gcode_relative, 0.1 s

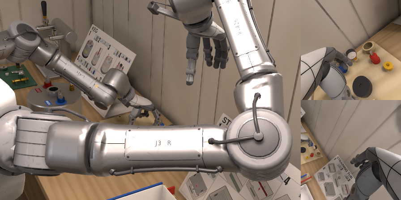R 500 -332 538, 0 0 -100, 100 0 0, 104, tips 9 -10 133, 25 112 135, 7 113 135, -11 113 131. L 793 37 89, -1 0 -100, -89 46 1, 88, tips 10 1 134, 26 -103 135, 7 -103 135, -11 -44 71. Base. Camera -367 -786 980, 73 50 -48, 58 -82 3

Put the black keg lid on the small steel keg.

T2 G91 G1 X-0.1 Y-0.4 Z-3.7
